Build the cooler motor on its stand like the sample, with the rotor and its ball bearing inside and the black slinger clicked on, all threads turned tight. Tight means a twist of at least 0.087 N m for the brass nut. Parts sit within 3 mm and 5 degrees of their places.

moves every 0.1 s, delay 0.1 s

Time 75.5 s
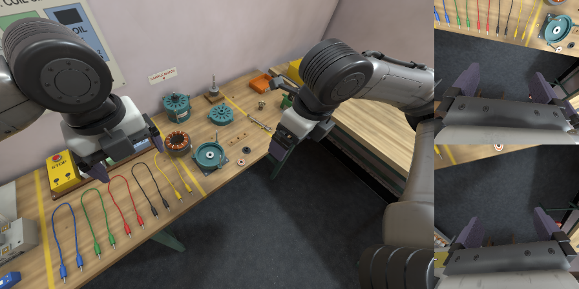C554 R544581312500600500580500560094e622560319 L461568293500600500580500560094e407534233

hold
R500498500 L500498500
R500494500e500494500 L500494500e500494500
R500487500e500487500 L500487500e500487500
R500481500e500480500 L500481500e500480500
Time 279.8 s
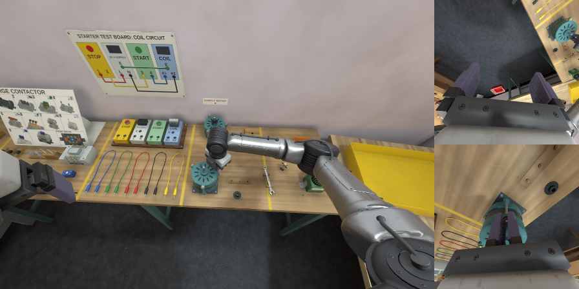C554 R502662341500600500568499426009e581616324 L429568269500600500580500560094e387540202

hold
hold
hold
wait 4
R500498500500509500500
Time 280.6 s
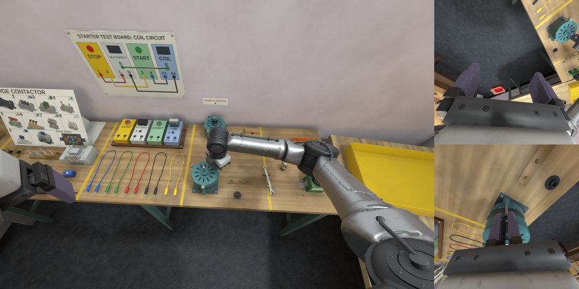C554 R502662341500600500562500421009e582617323 L429568269500600500580500560094e387540202

R500498500500517500500
R500498500500521500500
R500498500500520500500
R500498500500513500500
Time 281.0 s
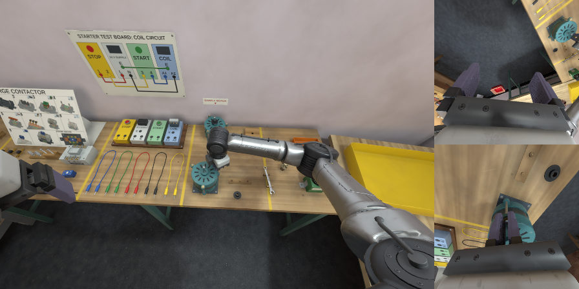C554 R502662341500600500543500410009e581618322 L429568269500600500580500560094e387540202

R500498500500506500500
hold
hold
R500499500500501500510
Re500496502
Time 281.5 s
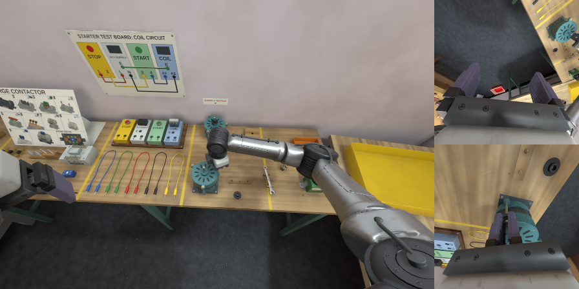C554 R502662341500600500536500407009e581619322 L429568269500600500580500560094e387540202

hold
hold
hold
hold
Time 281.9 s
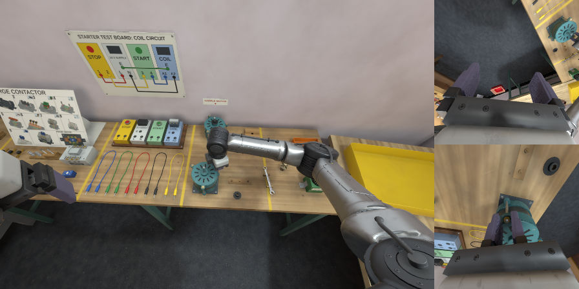C554 R502662341500600500535500406019e581618322 L429569269500600500580500560094e387540202

hold
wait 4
R500501500
hold
hold
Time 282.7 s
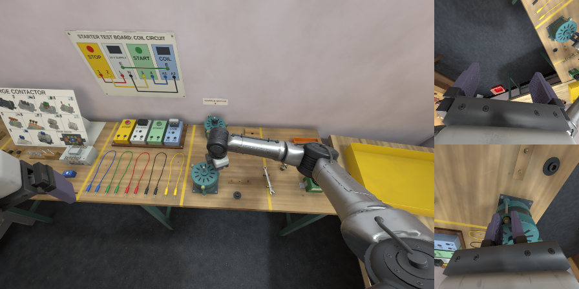C554 R502662341500600500535500406019e581618322 L429569269500600500580500560094e387540202

hold
R500494500
R502488498500499500513
R510483491500497500500
R519485481500495500500
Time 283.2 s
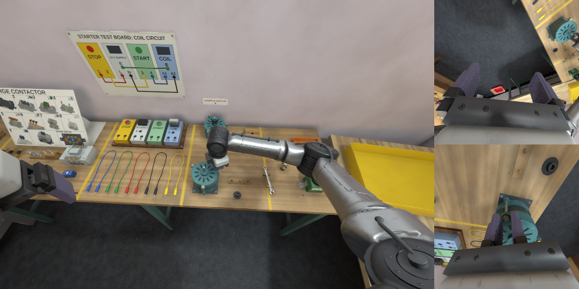C554 R502660340500600500535500406019e582618323 L429569269500600500580500560094e387540202

R526499474500494499500
R528515471500493499500
R528527471499492500500
R526531473499493500500
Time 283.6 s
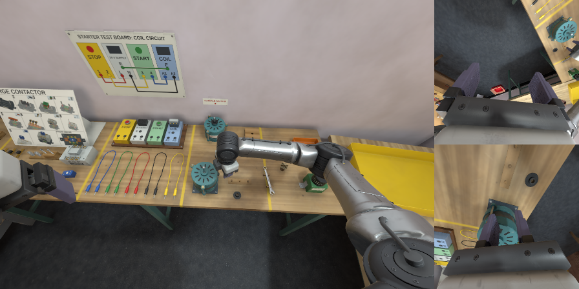C554 R510658333500600500542500409032e592617320 L429569269500600500580500560094e387540202

R524533477500494500500
R520534479500495500500
R515533484500496500500e513504491
R510528490500497500500
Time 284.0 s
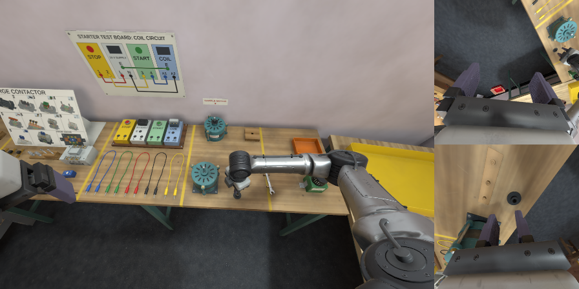C554 R521672321500600500551500414032e602619315 L429569269500600500580500560094e387540202

R505517496
hold
hold
hold
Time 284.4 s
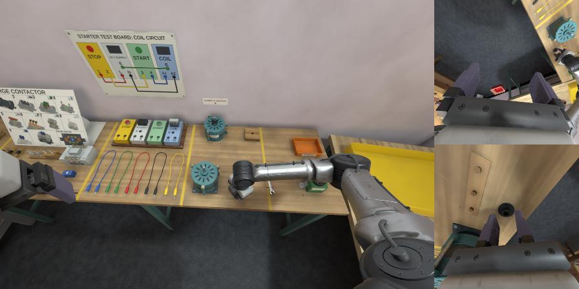C554 R524680318500600500553500415032e604620313 L429568269500600500580500560094e387540202

hold
R500507500
R499514500
R500516500
R500512500
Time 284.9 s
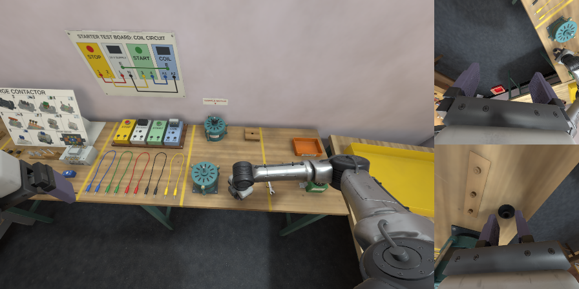C554 R524683318500600500553500415032e604621312 L429568269500600500580500560094e387540202

R501509500
R500508500
R500506500
hold
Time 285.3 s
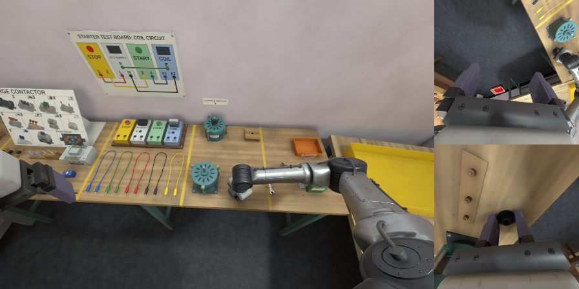C554 R524687318500600500553500415032e603623311 L429568269500600500580500560094e387540202

R500500500
R500499500500500500468
hold
hold
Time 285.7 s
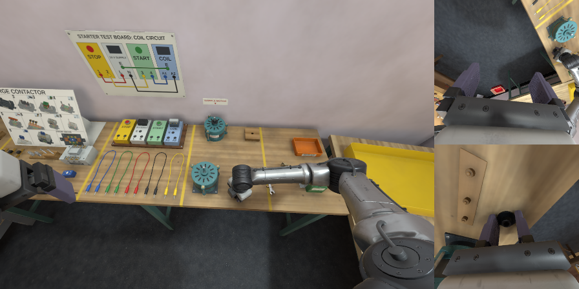C554 R524688318500600500553500415032e603623311 L429568269500600500580500560094e387540202

R500500500
hold
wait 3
R500499500
R499494500
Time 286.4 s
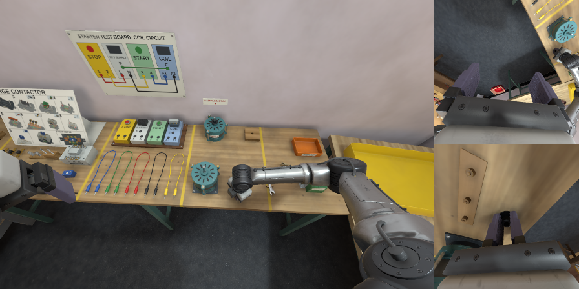C554 R524688318500600500553500415016e603623311 L429568269500600500580500560094e387540202

R493477503500499500500
R486460506500497500500
R479451510500495500500
R474452512500494500500e478489518
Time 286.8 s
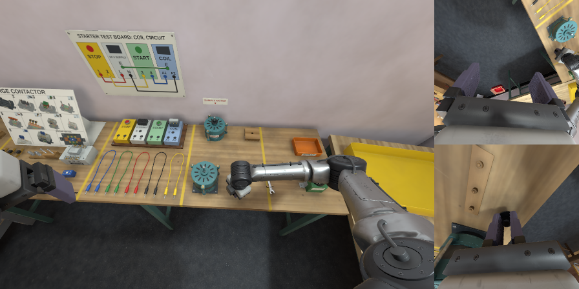C554 R521679319500600500555500416016e602621313 L429568269500600500580500560094e387540202

R470455513500494500500e472490519
R468457514500494500500
R466460514499493500500
R464462515500492500500
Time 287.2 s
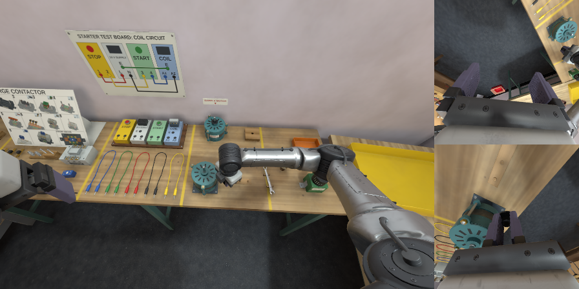C554 R509660325500600500562500421016e591617321 L429568269500600500580500560094e387540202

R462466516500492500500
R463472516500492500500
R468488514500493500500
R475503510500495500500
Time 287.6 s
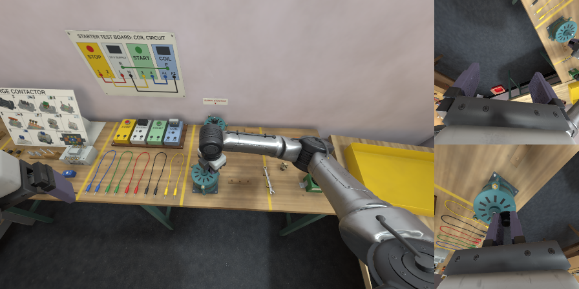C554 R494646331500600500570500429016e575614326 L429568269500600500580500560094e387540202

R486508505500497500500
hold
R501500501501500500500
hold
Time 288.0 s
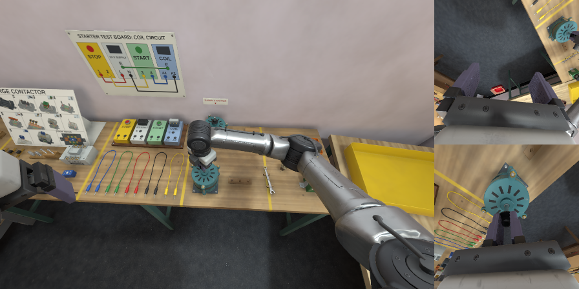C554 R487647334500600499574499433016e568614327 L429568269500600500580500560094e387540202

hold
hold
hold
R499502500
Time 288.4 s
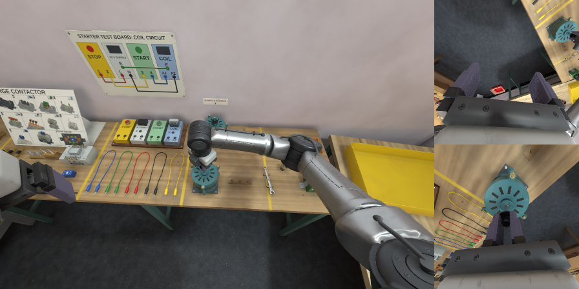C554 R488647334501600500574500433016e568614327 L429568269500600500580500560094e387540202

R499504500
R499508499
R500510499
R500511500
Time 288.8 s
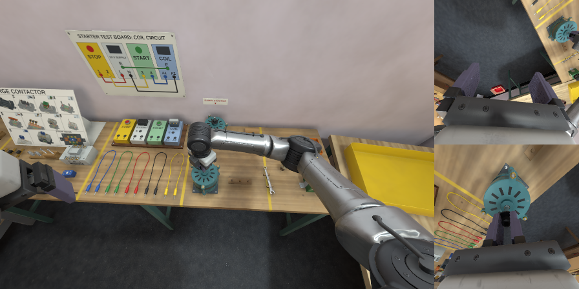C554 R488649334501600500574500432016e568614326 L429568269500600500580500560094e387540202

R500511500
R500507500
R500503500
hold
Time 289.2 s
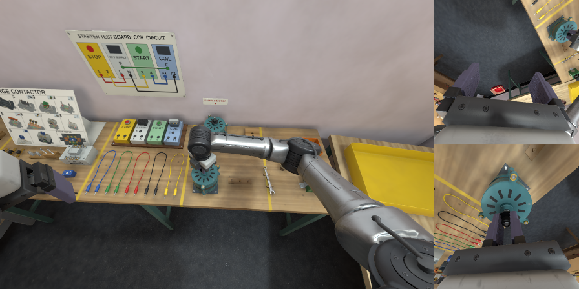C554 R488652334501600500574500432016e568616325 L429568269500600500580500560094e387540202

hold
R500507500
R500513500
R500514500
R500511500
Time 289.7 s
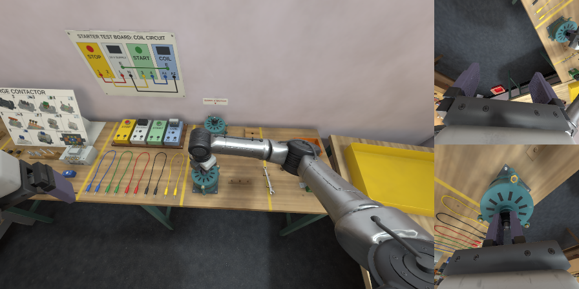C554 R488656334501600500574499432016e568617325 L429568269500600500580500560094e387540202

R500509500
R500510500e501500500
R500514499
R501516500
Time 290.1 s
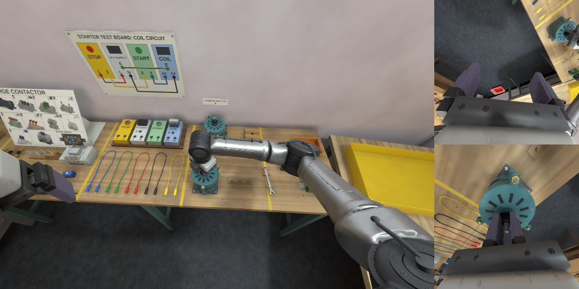C554 R487658334500600500574500433016e568618324 L429568269500600500580500560094e387540202

R501517500
R501516500500501500500
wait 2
R500511500
R500507500
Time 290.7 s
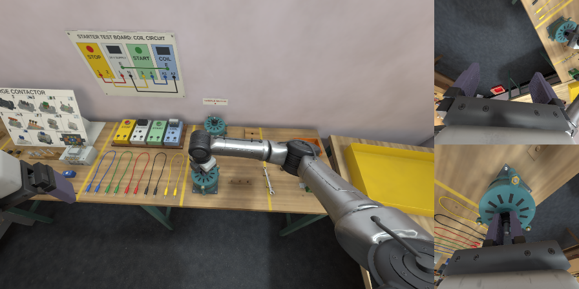C554 R487658334501600499574499433016e568617324 L429569269500600500580500560094e387540201

R500502500
R500498500
R500497500
hold
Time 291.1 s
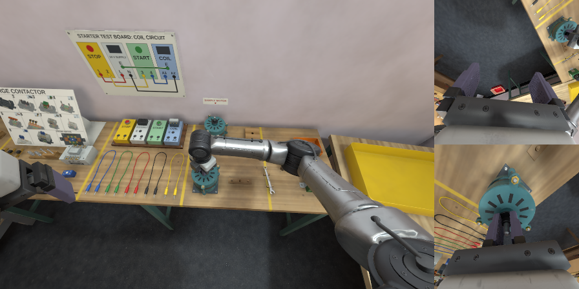C554 R488657334501600500574499432016e568617325 L429568269500600500580500560094e387540202

hold
R500499501500500500528
R500500500
R500500500
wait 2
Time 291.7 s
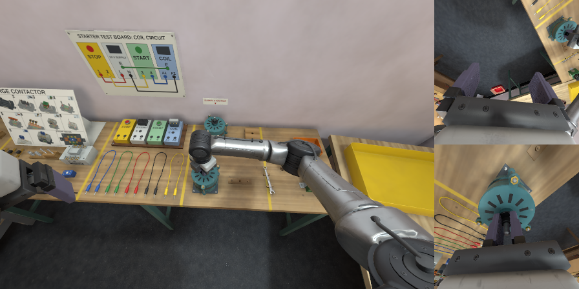C554 R488658334500600500574500432016e568617324 L429568269500600500580500560094e387540202

hold
hold
hold
hold
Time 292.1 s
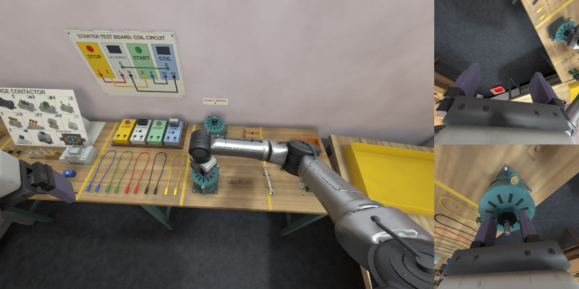C554 R488658334501600500574499432044e568617324 L429568269500600500580500560094e387540202

hold
R500488500
R500474500500500500540
R500460501500500500540
R500453501500500500540e498475513
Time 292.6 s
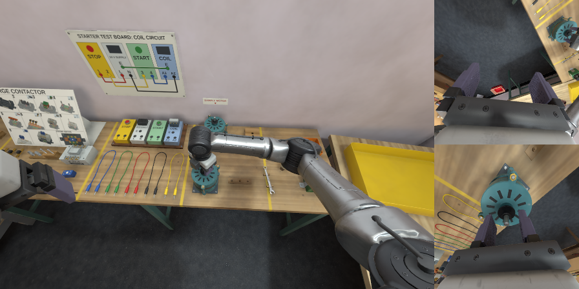C554 R488651334500600500574500432044e568616325 L429568269500600500580500560094e387540202

R500449500500500500540e499461519
R500452501500500500540e500455520
R500470500500500500540e500468513
R500489499e500487505
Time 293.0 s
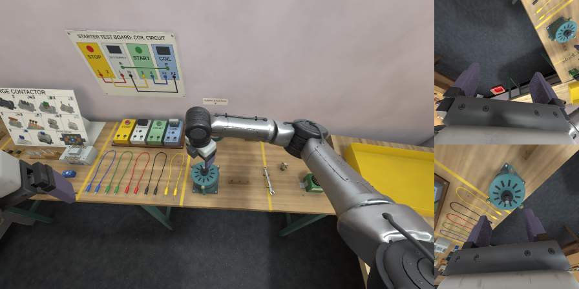C554 R488631334500600500573500432068e568602332 L429568269500600500580500560094e387540202

hold
R500500500
hold
hold
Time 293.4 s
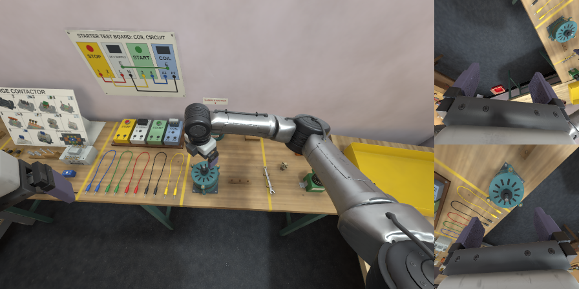C554 R488630334500600500574500432094e568599333 L429568269500600500580500560094e387540202

hold
hold
hold
hold
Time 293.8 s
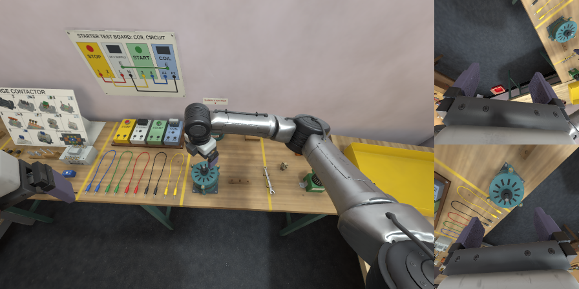C554 R488630334500600500574500432094e568599333 L429568269500600500580500560094e387540202

hold
hold
hold
hold
